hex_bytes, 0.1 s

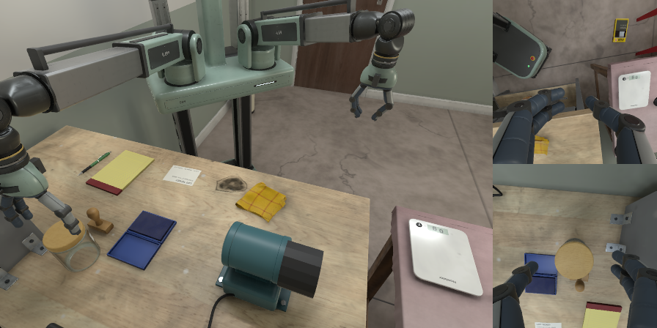R -416 444 324, -2 99 -11, -98 0 22, 110, tips 0 -64 145, 12 63 146, -12 63 147. L 357 420 694, 0 100 0, 84 0 -55, 30, tips 0 24 146, 12 -23 147, -12 -23 147. Camera 1482, -1 67 75, 100 2 0

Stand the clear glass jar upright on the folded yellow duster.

7D18008497FF7C88003028007F380D80081A80D80082680D800800800800800800C2B800800800800800800800800800
